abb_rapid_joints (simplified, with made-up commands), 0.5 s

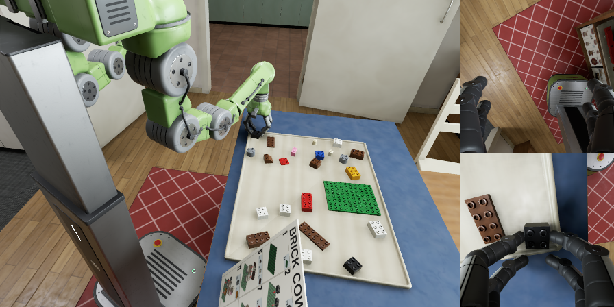R joints -2 2 54 49 132 131 27, 551 -181 890, 0 0 -100, -30 95 0, 29, tips 18 -22 147, 18 23 147, -18 19 147, -18 -21 147. L joints 22 -11 92 29 124 142 -167, 490 359 997, 0 0 -100, 0 -100 0, 126, tips 18 74 147, 18 -74 147, -18 -74 147, -18 74 147. Torso joints 743. Base. Camera -299 -654 1580, 62 44 -65, 59 -81 1
T_ROB_R: MoveAbsJ [-2.0,1.6,54.1,48.6,132.3,131.0,26.8], v10, fine, tool0;
T_ROB_R: g_MoveTo 28.9;
T_ROB_R: Set_thumb [18.4,-22.2,147.0];
T_ROB_R: Set_index [18.4,22.7,146.9];
T_ROB_R: Set_middle [-18.4,18.9,146.7];
T_ROB_R: Set_ring [-18.4,-20.7,146.5];
T_ROB_L: MoveAbsJ [21.6,-11.0,91.7,29.5,124.2,142.4,-167.3], v10, fine, tool0;
T_ROB_L: g_MoveTo 126.1;
T_ROB_L: Set_thumb [18.4,74.0,146.6];
T_ROB_L: Set_index [18.4,-74.1,146.5];
T_ROB_L: Set_middle [-18.4,-74.1,146.5];
T_ROB_L: Set_ring [-18.4,74.1,146.5];
Set_torso [742.6];
Set_base [0.0,0.0,0.0];

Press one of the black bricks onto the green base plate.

T_ROB_R: MoveAbsJ [-2.0,1.7,53.9,48.5,132.4,131.0,26.8], v10, fine, tool0;
T_ROB_R: g_MoveTo 30.9;
T_ROB_R: Set_thumb [18.4,-23.0,147.1];
T_ROB_R: Set_index [18.4,24.4,147.0];
T_ROB_R: Set_middle [-18.4,9.6,146.7];
T_ROB_R: Set_ring [-18.4,-12.2,146.5];
T_ROB_L: MoveAbsJ [21.5,-11.0,91.7,29.4,124.2,142.4,-167.3], v10, fine, tool0;
Set_base [0.0,0.1,0.0];
